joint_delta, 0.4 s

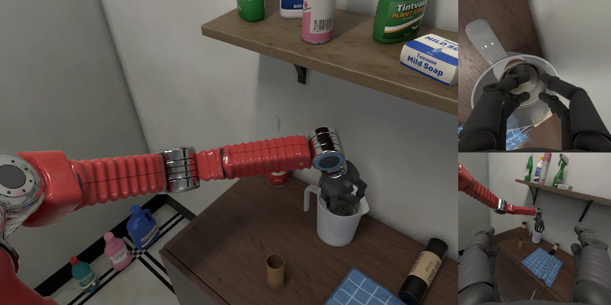R joints 12 17 11 134 98 -83 43, 373 -110 1304, 20 98 -7, 95 -18 26, 126, tips 18 -74 147, 18 74 147, -18 74 147, -18 -74 147. L joints 40 41 -25 68 -143 76 27, 629 510 990, 36 15 -92, 84 37 39, 15, tips 19 16 147, 18 -15 146, -18 -15 146, -18 15 146. Torso joints 621. Camera 359 -85 1721, -3 75 -66, 100 -4 -9

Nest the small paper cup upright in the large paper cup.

L503508502520505518506501t500501500i500499500m500500501r500500500
